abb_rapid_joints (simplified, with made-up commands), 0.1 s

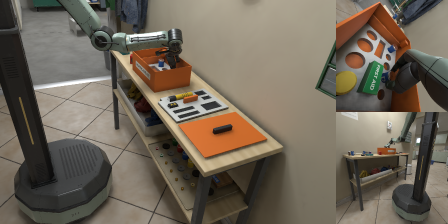R joints 27 29 71 40 -94 -103, 660 -152 859, 26 -6 -96, 25 97 0, 14, tips 20 33 148, 21 79 150, 8 54 76, -13 51 67. Torso joints 683. Base. Camera -27 -1326 1471, 41 72 -55, 89 -46 6
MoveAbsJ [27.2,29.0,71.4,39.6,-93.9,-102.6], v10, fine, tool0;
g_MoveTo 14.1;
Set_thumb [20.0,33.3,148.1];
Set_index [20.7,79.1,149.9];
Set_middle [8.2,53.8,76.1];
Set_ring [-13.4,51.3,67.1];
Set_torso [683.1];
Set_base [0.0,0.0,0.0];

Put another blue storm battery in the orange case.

MoveAbsJ [27.2,29.0,71.2,39.5,-93.8,-102.7], v10, fine, tool0;
g_MoveTo 0.4;
Set_thumb [21.9,50.3,143.6];
Set_index [23.1,61.4,144.5];
Set_middle [8.2,53.8,76.0];
Set_ring [-13.3,50.5,67.6];
